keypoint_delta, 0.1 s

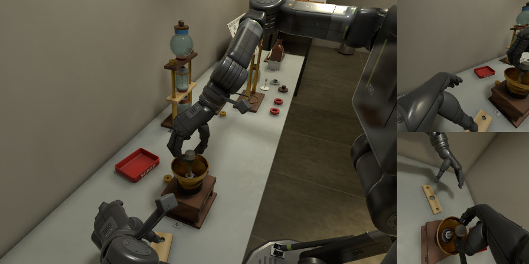R -10 440 518, 0 100 1, -91 1 -42, 40, tips 15 19 124, 23 74 125, 6 74 125, -10 40 66, -21 39 59. L -124 486 339, 20 83 53, 80 17 -57, 96, tips 15 12 123, 21 -106 124, 4 -106 125, -13 -107 122, -28 -104 102. Base. Camera 650, 1 58 81, 100 -2 0

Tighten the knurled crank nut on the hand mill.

R498500502490500513512500481t500500500i500500500m500500500r500499500l500500499 L500501500 B500500500
